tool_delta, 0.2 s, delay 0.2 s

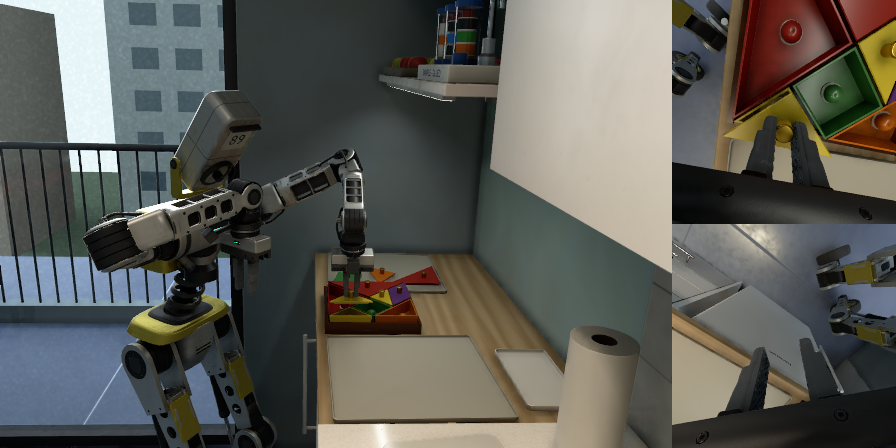R -189 475 1153, -1 100 0, -79 -1 61, 31. L 55 587 1400, 0 99 13, 100 0 3, 16. Base. Camera 697, 1 27 96, 100 -2 0

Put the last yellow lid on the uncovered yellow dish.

R500500500 L495500526500499502485 B500500500
